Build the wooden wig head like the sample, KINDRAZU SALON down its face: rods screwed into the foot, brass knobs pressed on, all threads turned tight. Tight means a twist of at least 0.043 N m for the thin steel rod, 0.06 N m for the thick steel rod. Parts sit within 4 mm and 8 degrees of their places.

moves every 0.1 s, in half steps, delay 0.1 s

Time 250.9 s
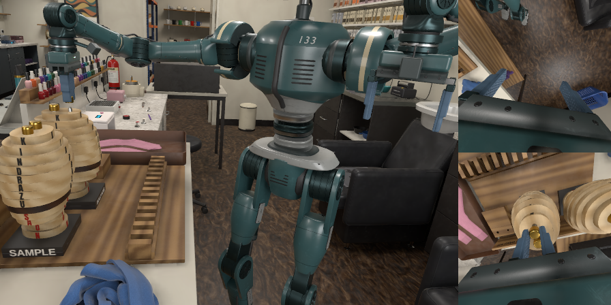C519 R390552477500600500512500401020e423520542 L582535402500600499583499444110e653481428

R500512500
R500512500
R500510500
R500510500
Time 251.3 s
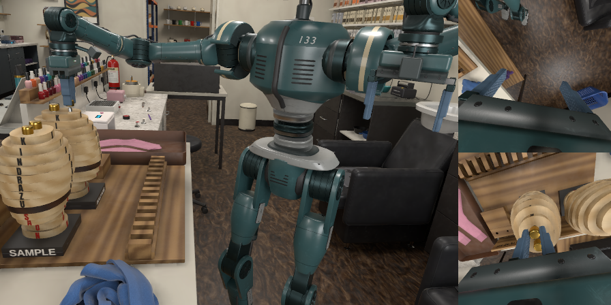C519 R390554477500600500512500401020e423520542 L582535402500600499583499444110e653481428

R500512500
R500512500
R500512500
R500512500
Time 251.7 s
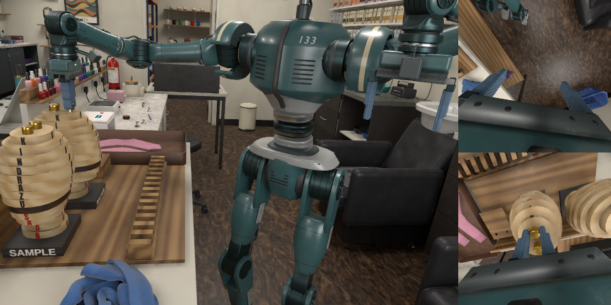C519 R390557477500600500512500401020e423521543 L582535402500600499583499444110e653481428

R500512500
R500518500
R500522500
R500528500
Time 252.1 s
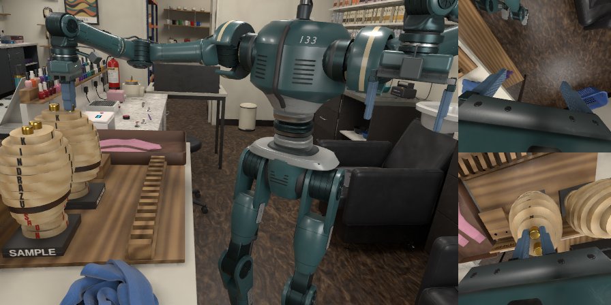C519 R390557477499600499512499401020e423521543 L582535402500600499583500444110e653481428

R500530500
R500536500
R500540500
R500540500
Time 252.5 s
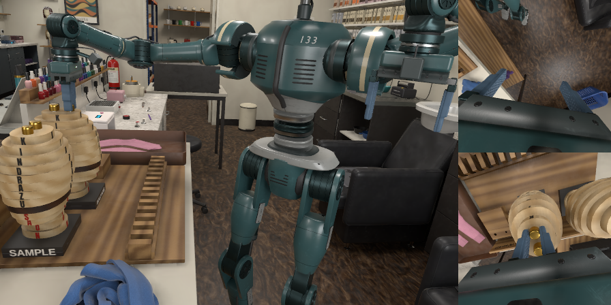C519 R390558477499600499512499401021e423522543 L583535402500600499583500444110e653481428

R500540500
R497504500501500498500 L496500499
hold
R498504499
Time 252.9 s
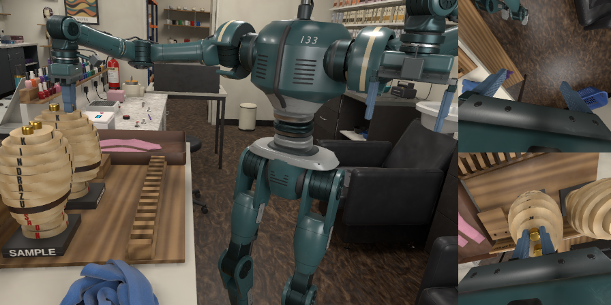C519 R390558477499600500512500401020e423522543 L582536402500600499583499444110e653481428

hold
hold
hold
R500500500501498498500
R500496500
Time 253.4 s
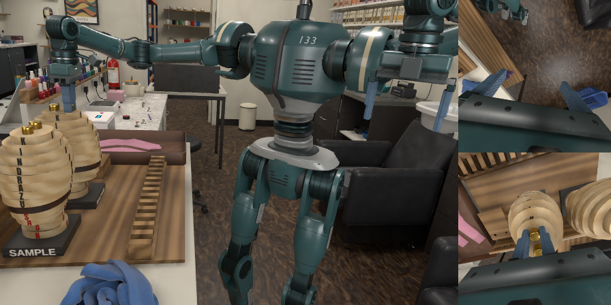C519 R390558477499600500512500401020e423522543 L582535402500600499583499444110e653481428

hold
hold
hold
R500492500500500500521
R502482501
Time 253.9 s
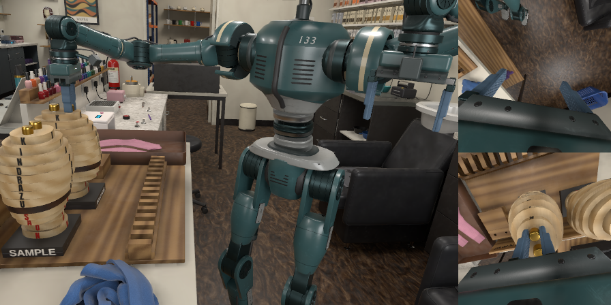C519 R390558477500600500513500401020e423522543 L582535402500600499583499444110e653481428

R505456504
R512438510
R526434525
R540446542
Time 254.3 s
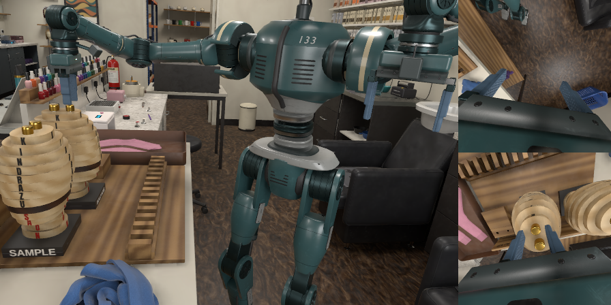C519 R391549479500600500513500401041e423519544 L582535402500600499583499444110e653481428

R558460562
R569470574
R570476572
R560480562
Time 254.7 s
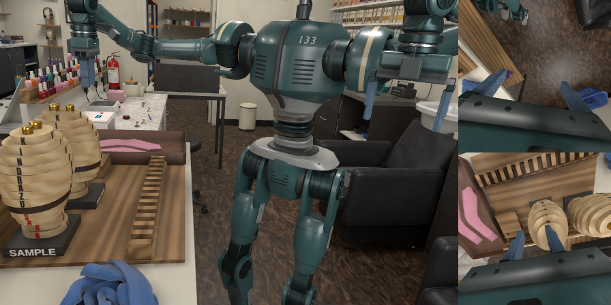C519 R403540492499600500513500401041e427515559 L582535402500600499583499444110e653481428

R545486546
R526492528
R514498512
hold
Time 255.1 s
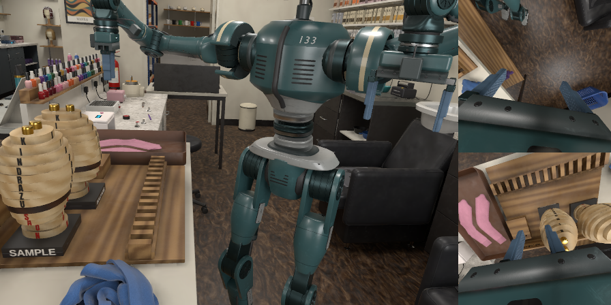C519 R412537500500600500513500401041e430512567 L582535402500600499583499444110e653481428

hold
hold
hold
hold
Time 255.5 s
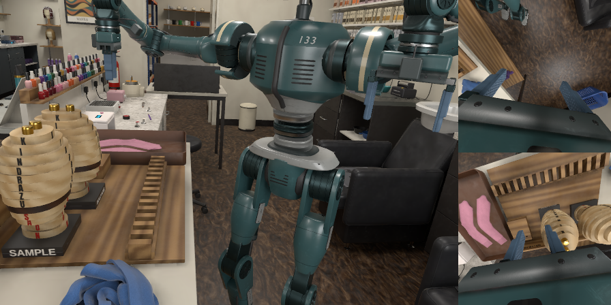C519 R412538500500600500513500401041e430512567 L582535402500600499583499444110e653481428

hold
hold
hold
hold
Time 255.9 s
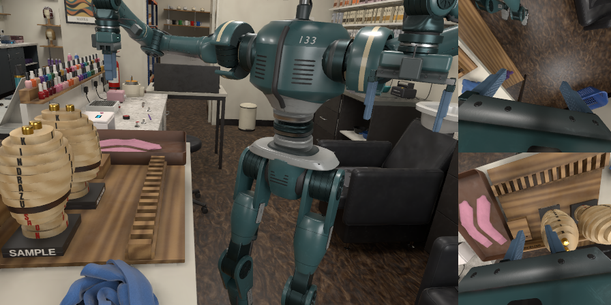C519 R412538500500600500513500401041e430512567 L582535402500600499583499444110e653481428

done
